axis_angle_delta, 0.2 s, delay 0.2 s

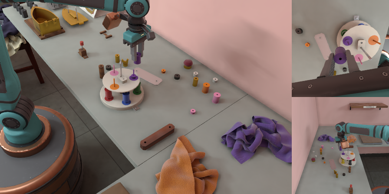R 542 -336 183, 0 0 -100, -97 -24 -1, 29. Base. Camera 28 -1089 817, 44 58 -69, 81 -58 3

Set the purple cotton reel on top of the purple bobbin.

position: -2.6 -1.3 -0.9; rotation: -0.70 0.71 0.12 0.5; gripper: 1.9
base: 0.0 0.0 0.0
